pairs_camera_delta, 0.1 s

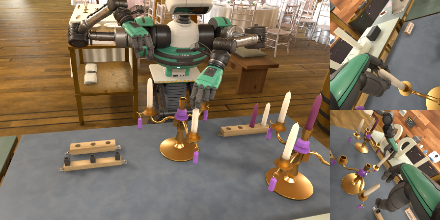R -85 -214 1049, 8 92 38, 71 22 -67, 50, tips 15 14 125, 24 79 126, 6 79 125, -10 40 66, -21 39 59. L 114 -18 910, -13 89 43, 50 -32 81, 7, tips 15 -36 123, 25 -64 126, 5 -52 123, -10 -43 56, -22 -42 51. Base. Camera 716, 4 -87 -49

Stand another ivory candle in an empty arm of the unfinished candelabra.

R: position x=+0 y=+1 z=-1 rotation rx=+0.1 ry=+0.0 rz=+0.0 grip=+1 thumb thumb_x=+0 thumb_y=+0 thumb_z=+0 index index_x=+0 index_y=-1 index_z=+0 middle middle_x=+0 middle_y=-1 middle_z=+0 little little_x=+0 little_y=+0 little_z=-1 | L: position x=+0 y=+13 z=+7 rotation rx=+0.6 ry=+0.2 rz=-0.3 grip=-7 thumb thumb_x=+1 thumb_y=-19 thumb_z=-8 index index_x=-3 index_y=+15 index_z=-5 middle middle_x=+1 middle_y=+5 middle_z=-3 ring ring_x=+0 ring_y=+0 ring_z=+0 little little_x=+1 little_y=+1 little_z=+1 | base forward=+0 left=+0 turn_left=+0.0
